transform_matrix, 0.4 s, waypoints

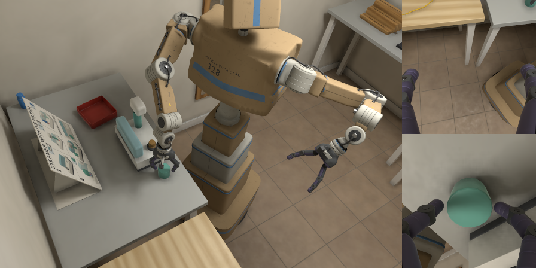R 440 -64 43, 0 0 -100, 45 -89 0, 64, tips 0 -40 146, 0 40 146. L 270 451 269, 53 -42 -73, -54 -83 9, 126, tips 0 75 146, 0 -74 147. Base. Camera 1117 474 1320, -56 -31 -76, -56 83 7
right matrix: 0.893 0.450 -0.001 0.440 0.450 -0.893 -0.002 -0.064 -0.002 0.001 -1.000 0.043; gripper: 0.064; thumb: 0.000 -0.040 0.146; index: 0.000 0.040 0.146
left matrix: 0.648 -0.543 0.533 0.270 -0.351 -0.835 -0.424 0.451 0.675 0.088 -0.732 0.269; gripper: 0.126; thumb: 0.000 0.075 0.146; index: 0.000 -0.074 0.147
base: 0.000 0.000 0.000

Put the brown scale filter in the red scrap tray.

right matrix: 0.925 0.322 0.203 0.430 0.320 -0.946 0.045 -0.087 0.207 0.024 -0.978 0.117; thumb: 0.000 -0.041 0.146
left matrix: 0.648 -0.543 0.534 0.270 -0.350 -0.835 -0.425 0.451 0.676 0.089 -0.731 0.269
